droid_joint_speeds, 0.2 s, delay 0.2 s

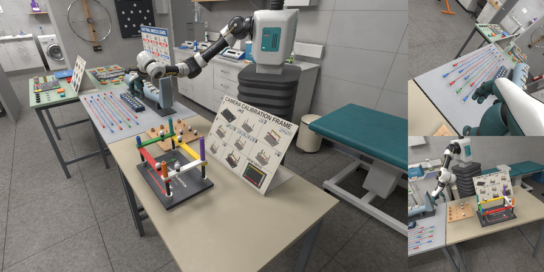R joints 19 48 84 8 -109 89, 380 -630 1042, 0 0 -100, -26 -97 0, 51, tips 15 14 124, 23 80 126, 7 80 125, -10 40 66, -22 39 59. Torso joints 449. Base. Camera 1278 183 1466, -77 -37 -52, -41 91 -4

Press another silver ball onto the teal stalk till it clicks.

[-0.31, 0.05, 0.33, 0.16, 0.03, 0.10, 0.47, 0.000, 0.000, 0.000, 0.000, 0.000, 0.000, 0.000, 0.000, 0.000, 0.000, 0.000, 0.000, 0.000, 0.000, 0.000, 0.000, 0.000, 0.000, 0.00]
